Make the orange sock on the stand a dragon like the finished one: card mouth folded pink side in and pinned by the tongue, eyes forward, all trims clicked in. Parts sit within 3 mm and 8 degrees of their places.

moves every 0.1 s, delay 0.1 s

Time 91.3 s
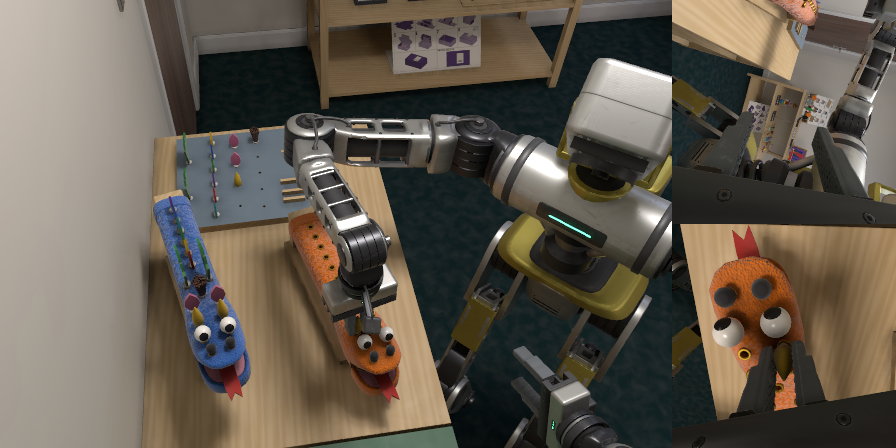C549 R507739394500600501408500461016e486693462 L569728370463531588489405528056e661716324

R500514500
R500513501
R500506501
R500499501
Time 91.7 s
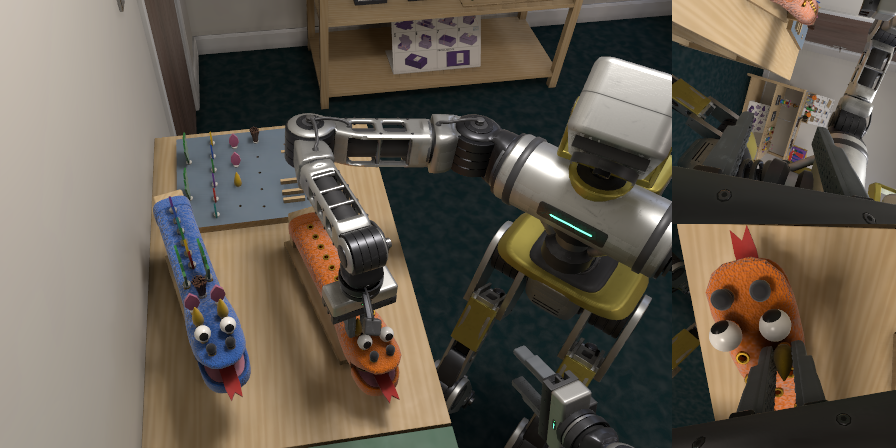C549 R507740394499600500408499461016e486694462 L569728370463531588489405528056e661716324

R500498501
hold
hold
hold
R500499500501500499511
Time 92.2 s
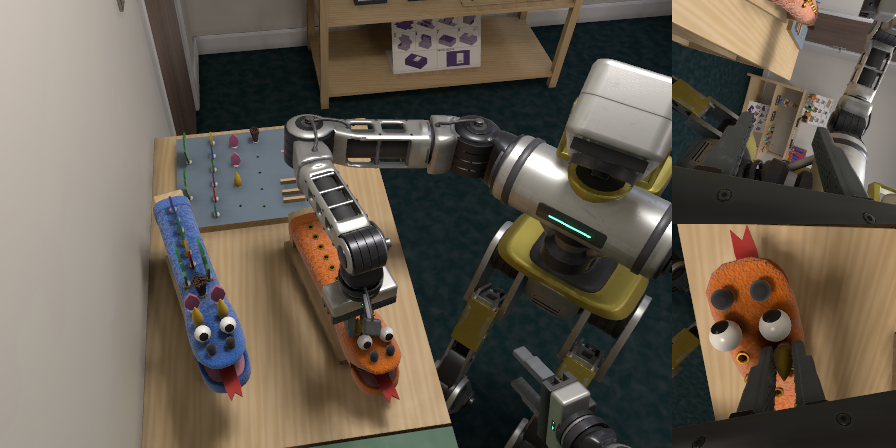C549 R507740394499600500408499461016e486694462 L569728370463530588489405528056e661716324

R500500500
R500500500
R500497500500500500500
R500486500
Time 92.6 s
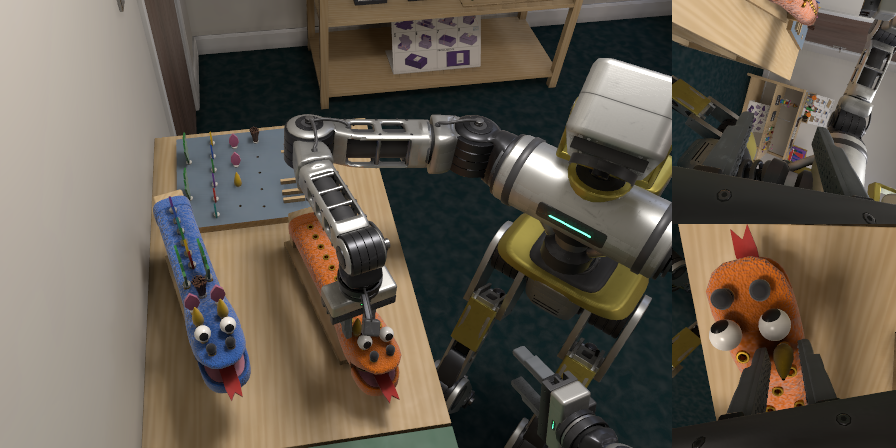C549 R507740394500600501408500461027e486694462 L569727370463531588489405528056e661716324

R500474500
R500462500e502482498
R499454503e503478499
R493456513e504474511
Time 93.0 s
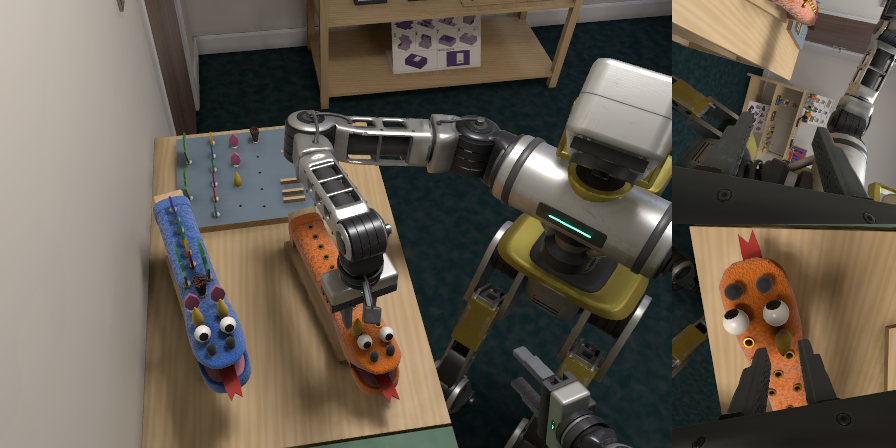C549 R507729394500600500408500461027e487690462 L569728370463531588489405528056e661716324

R486466524500501500500e502485522
R479487535500502500500
R476506542500502500500
R474515544500503500500
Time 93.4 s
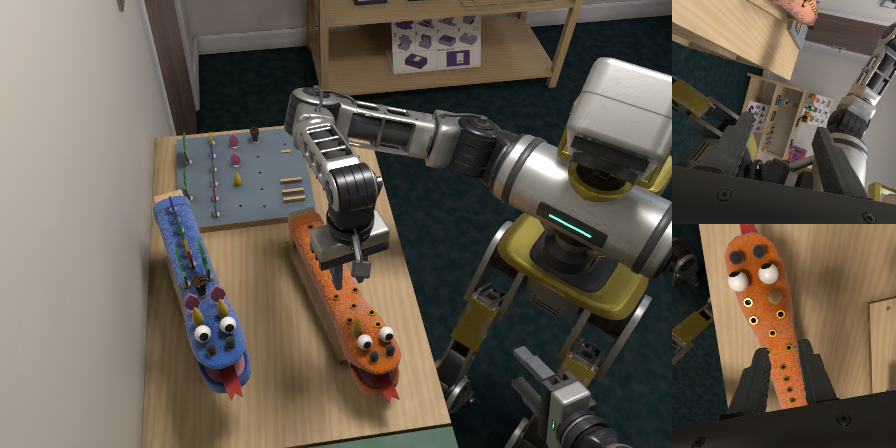C549 R502715404500600500407500462027e488684471 L569728370463530588489405528056e661716324

R475517544501503500500
R475518543501502500500
R475518543500502500500
R475517544500503500500
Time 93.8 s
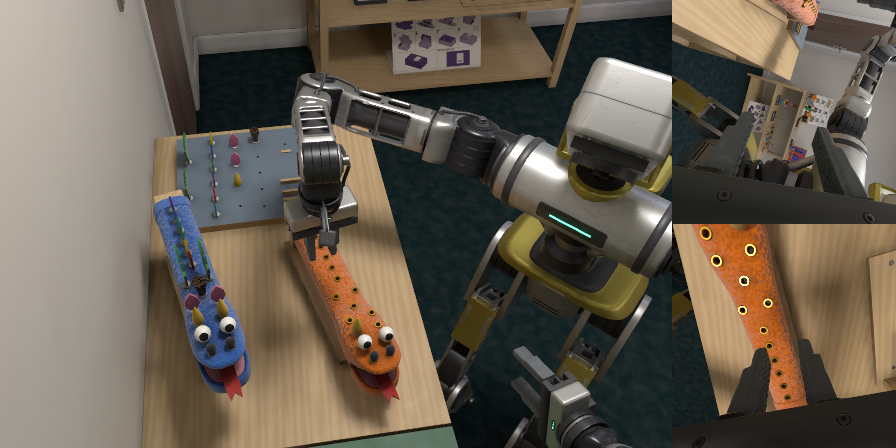C549 R491722423500600500406500466027e491692491 L569728370463530588489405528056e661716324

R475517544500503500500
R475517543500503500500
R475517543501503500500
R475517543501503500500
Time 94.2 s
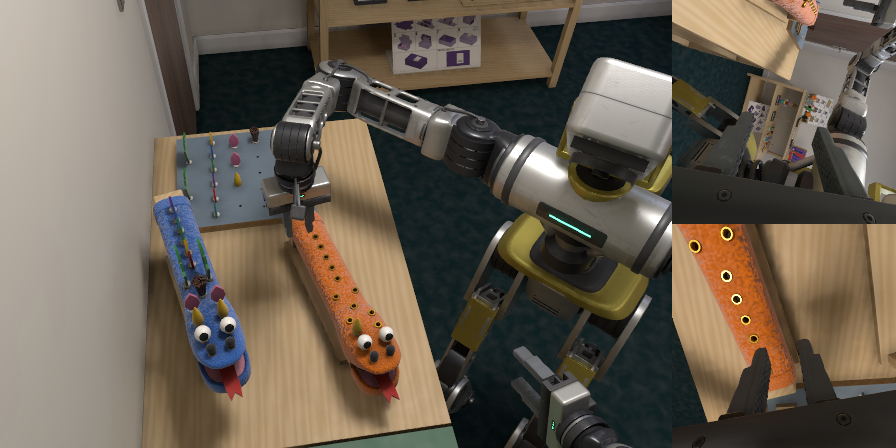C549 R480730443500600500405500470027e500697509 L569728370463530588489405528056e661716324

R475517543500503500500
R475517543500503501500e520508521
R475517543500503501500e518508517
R475518543500503500500e516506513
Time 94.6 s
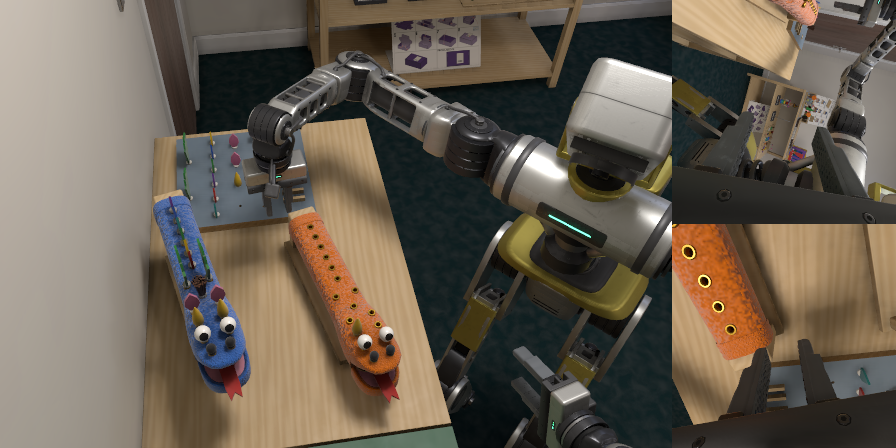C549 R469738462500600500403500474027e509700520 L569728370463531588489405528056e661716324

R474517543500503500500
R475517543
R475518544501502500500
R475517544501503501500
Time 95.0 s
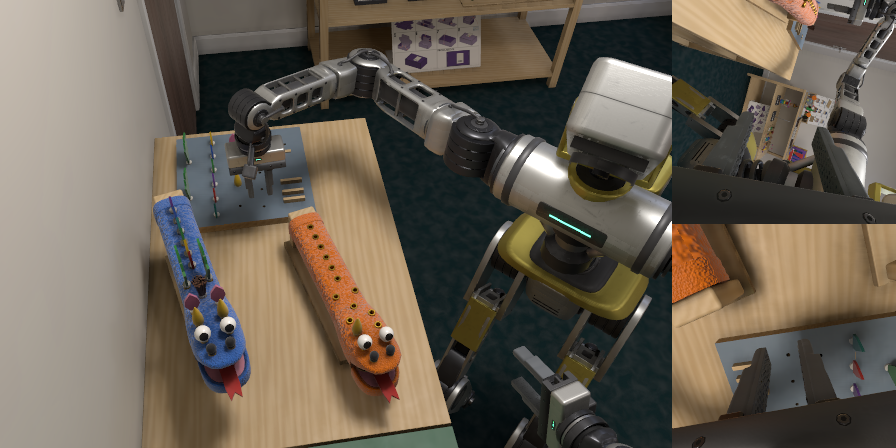C549 R458745482501600500402501478027e515702525 L569728370463531588489405528056e661716324

R475517543500503501500e502502501
R475517542500502500500e497504497
R476516539500502500500
R481513532
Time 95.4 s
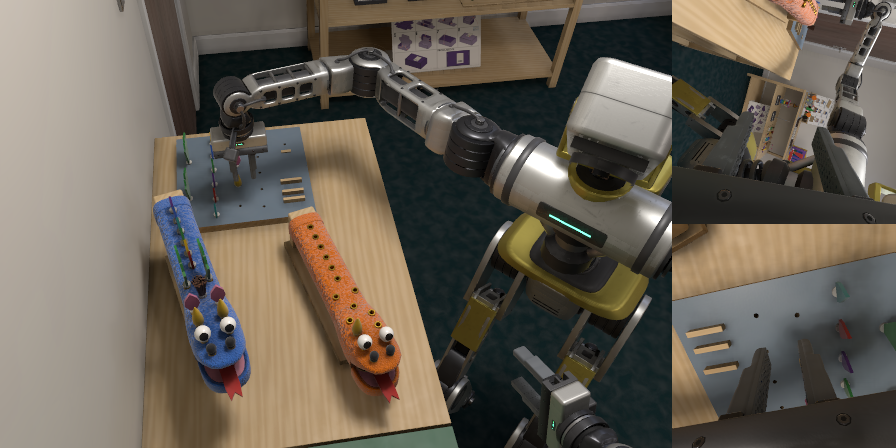C549 R448753501501600500402501482027e515702525 L569727370463531588489405528056e661716324

R486509524500501501500
R492504512
R497501503
hold
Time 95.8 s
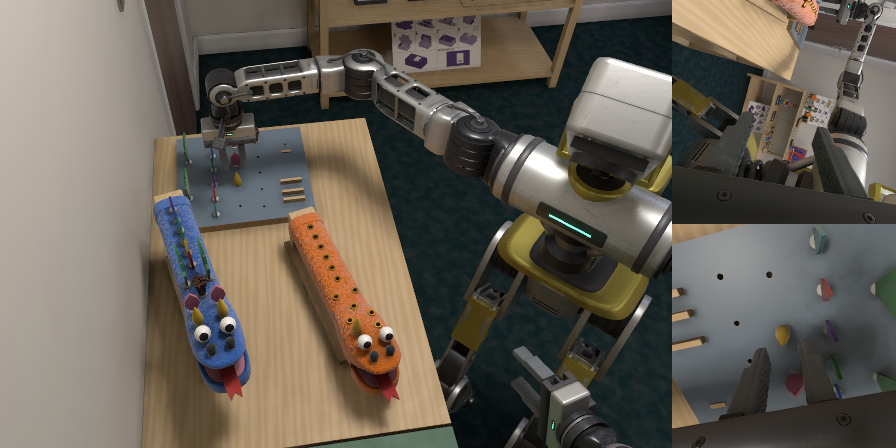C549 R442757512500600500401500483027e513702523 L569728370463531588489405528056e661716324

hold
hold
hold
R500500499
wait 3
R502515500
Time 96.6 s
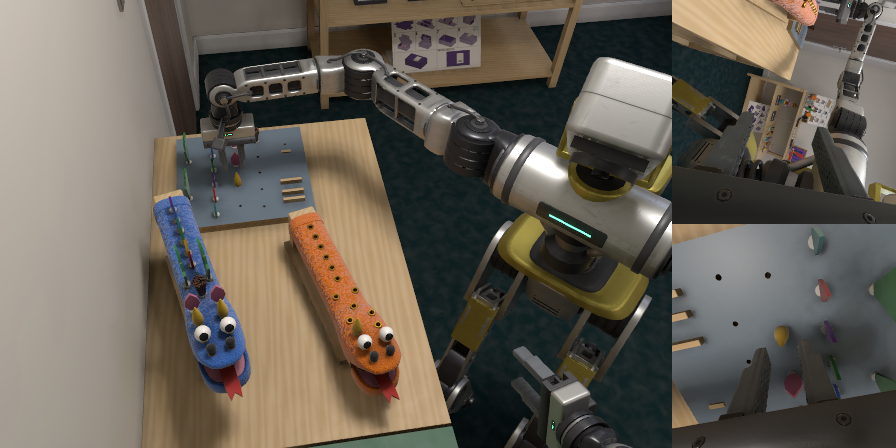C549 R441757512500600500401500483027e513702523 L569728370463531588489405528056e661716324

R503530501
R502533501
R500527501
R500515500
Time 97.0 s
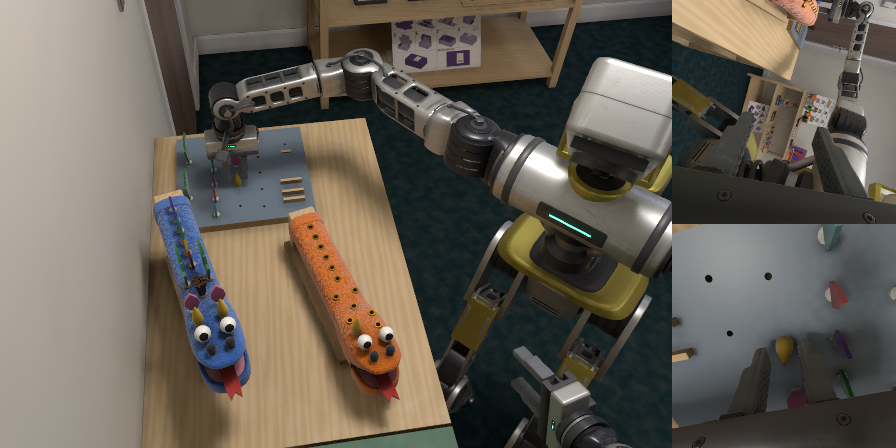C549 R442767512500600500401500483027e513702523 L569728370463531588489405528056e661716324

hold
hold
R500500500501501500500
hold
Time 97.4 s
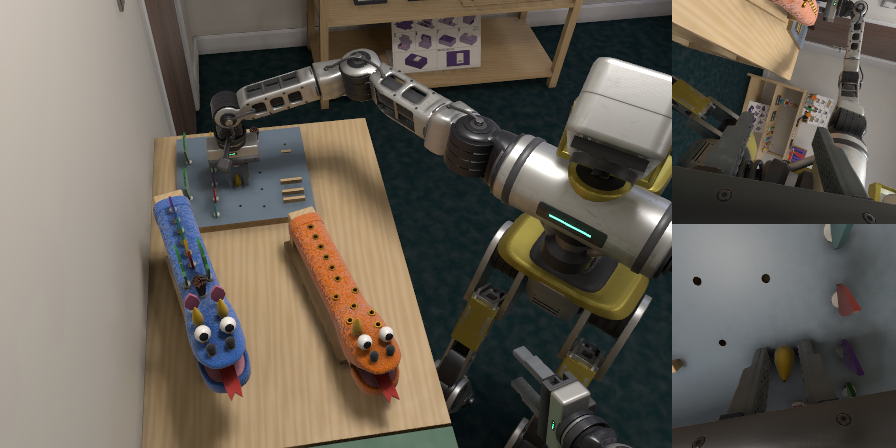C549 R442771512500600500401500483027e512702523 L569728370463531588489405528056e661716324

R500500500500500500500
R500500500500500500473
hold
R500500500
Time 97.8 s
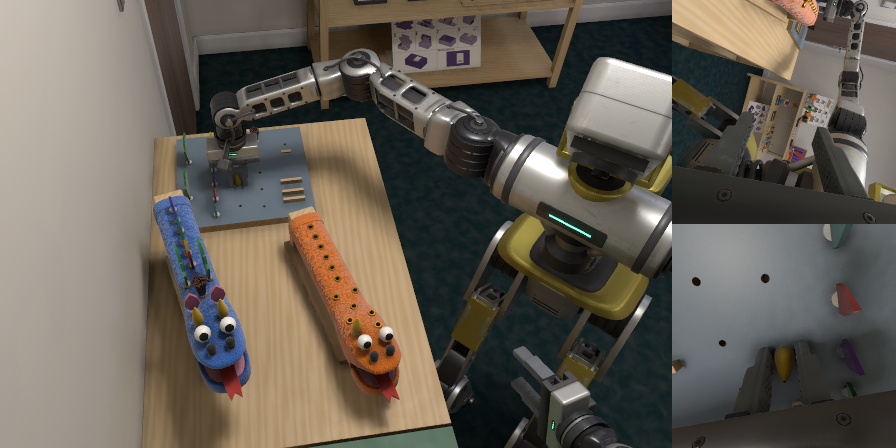C549 R442771512500600501401500484017e512702523 L569728370463531588489405528056e661716324

hold
R500498500
R500491500
R502484499
R509477490500499500500e508503507
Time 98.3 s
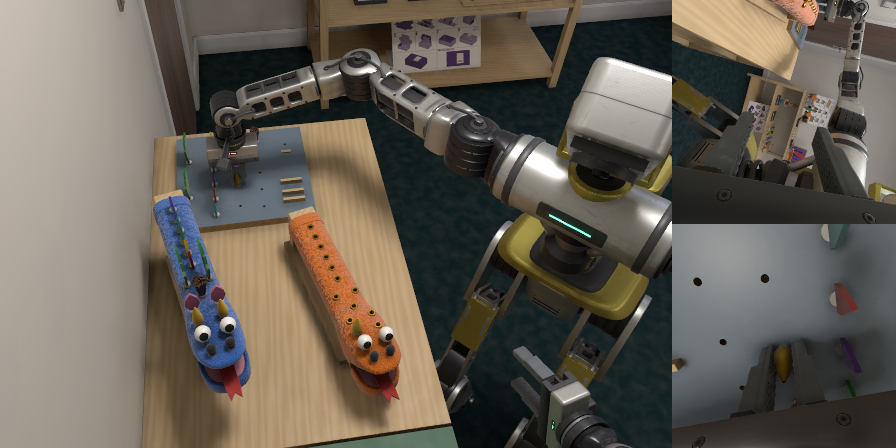C549 R442770512500600501401500484016e512702523 L569728370463531588489405528056e661716324

R518473479500498500500
R526472471500498500500
R531474466500498499500
R532476464500498499500e512502508
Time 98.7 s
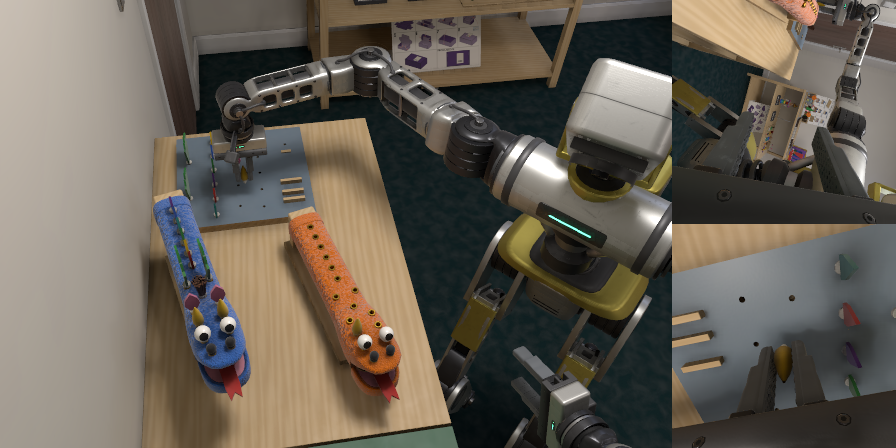C549 R449758504499600501402500482016e518702527 L569728370463531588489405528056e661716324

R532476463499498499500e508504505
R532476463499498499500e503501502
R533477463500497499500
R533477463500497499500
